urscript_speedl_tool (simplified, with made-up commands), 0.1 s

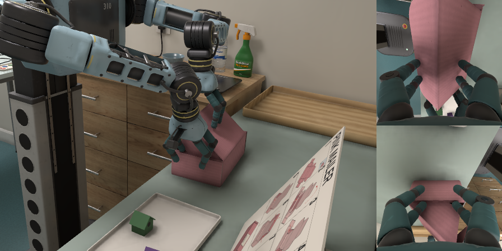R 32 435 839, 14 94 32, -91 0 41, 52, tips 18 -34 131, 19 34 131, -19 34 130, -19 -34 130. L 55 381 949, 8 100 -3, 91 -9 -40, 70, tips 18 43 131, 19 -43 131, -19 -43 131, -19 43 131. Base. Camera 1313, 2 39 92, 100 -5 0

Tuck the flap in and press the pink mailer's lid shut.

right: speedl(in_tool([0.000, 0.000, 0.000, 0.00, 0.00, 0.00]), a=5)
right: rq_move(136)
right: set_thumb([0.000, 0.000, 0.000])
right: set_index([0.000, 0.000, 0.000])
right: set_middle([0.000, 0.000, 0.000])
right: set_ring([0.000, 0.000, 0.000])
left: speedl(in_tool([-0.004, 0.032, 0.062, -0.17, -0.04, -0.01]), a=5)
left: rq_move(95)
left: set_thumb([0.000, 0.000, 0.000])
left: set_index([0.000, 0.000, 0.000])
left: set_middle([0.000, 0.000, 0.000])
left: set_ring([0.000, 0.000, 0.000])
set_base([0.000, 0.000, 0.00])
